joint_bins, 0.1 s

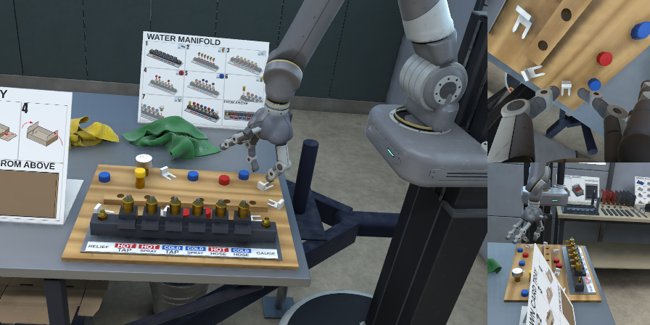R joints -4 22 -13 138 1 20 36, 419 -67 75, 4 -6 -100, 57 -82 7, 33, tips 0 -29 176, 30 125 157, 0 27 178, -30 125 157. Torso joints 837. Camera 699 988 707, -18 -85 -49, -98 15 10

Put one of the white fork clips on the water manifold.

128 127 128 129 128 128 128 55 128 128 128 128 128 128 128 128 128 128 128 128 128
